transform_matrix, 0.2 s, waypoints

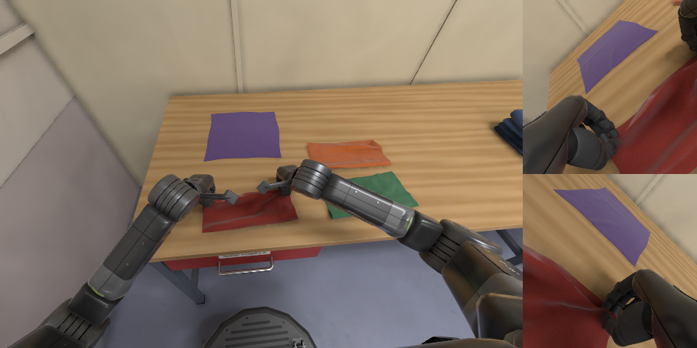R 474 -119 814, 0 1 -100, 99 11 1, 0, tips 17 43 121, 21 58 124, 4 58 123, -13 57 122, -28 59 109. L 440 103 844, 3 -1 -100, -99 11 -3, 0, tips 15 -44 122, 20 -57 126, 4 -55 124, -13 -50 122, -27 -52 109. Base. Head -6 49. Camera 85 -8 1388, 63 -7 -77, -10 -99 0
right matrix: -0.113 0.994 0.005 0.474 0.994 0.113 0.006 -0.119 0.006 0.005 -1.000 0.814; gripper: 0.000; thumb: 0.017 0.043 0.121; index: 0.021 0.058 0.124; middle: 0.004 0.058 0.123; ring: -0.013 0.057 0.122; little: -0.028 0.059 0.109
left matrix: -0.107 -0.994 0.033 0.440 -0.994 0.107 -0.006 0.103 0.002 -0.033 -0.999 0.844; gripper: 0.000; thumb: 0.015 -0.044 0.122; index: 0.020 -0.057 0.126; middle: 0.004 -0.055 0.124; ring: -0.013 -0.050 0.122; little: -0.027 -0.052 0.109
base: 0.000 0.000 0.000
head: -0.100 0.849

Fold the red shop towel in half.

right matrix: -0.112 0.994 -0.002 0.470 0.994 0.112 0.005 -0.120 0.006 -0.002 -1.000 0.810; thumb: 0.017 0.051 0.118; index: 0.020 0.051 0.122; middle: 0.004 0.056 0.123; little: -0.028 0.058 0.109
left matrix: -0.107 -0.994 0.033 0.441 -0.994 0.107 -0.006 0.103 0.002 -0.033 -0.999 0.844; thumb: 0.017 -0.056 0.117; index: 0.020 -0.045 0.121; middle: 0.004 -0.052 0.123
